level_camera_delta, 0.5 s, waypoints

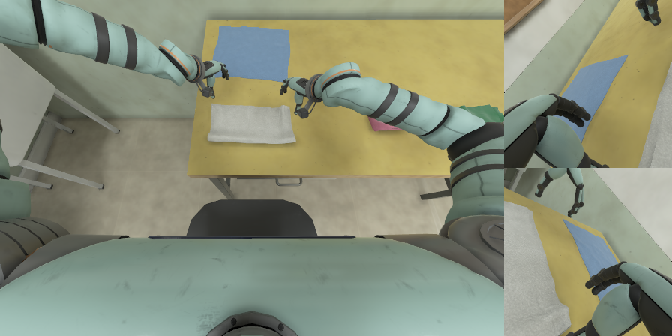R 124 451 383, -6 99 12, -49 -13 86, 70, tips 13 -2 105, 18 80 105, 4 81 105. L -110 452 448, 7 99 12, -50 14 -85, 70, tips 13 2 104, 18 -80 105, 3 -80 105. Base. Head 0 63. Camera 1325, 0 95 32, 100 0 0

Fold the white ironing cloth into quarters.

R458499448495435495499t500501500i500500500m500500500 L542499475495564505501t500500500i500500500m500500500 B500500500 E500499
